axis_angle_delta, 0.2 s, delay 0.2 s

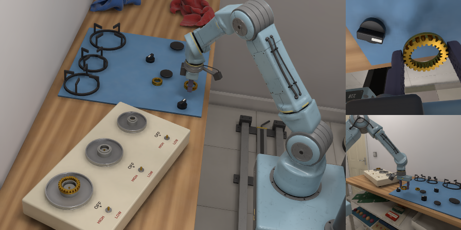R 441 -318 67, 2 0 -100, 0 -100 0, 49. Base. Camera 422 1277 1252, 3 -77 -64, -99 -12 9

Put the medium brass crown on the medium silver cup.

position: 4.5 8.6 3.2; rotation: 0.55 0.68 0.48 0.1; gripper: 4.5
base: 0.0 0.0 0.0
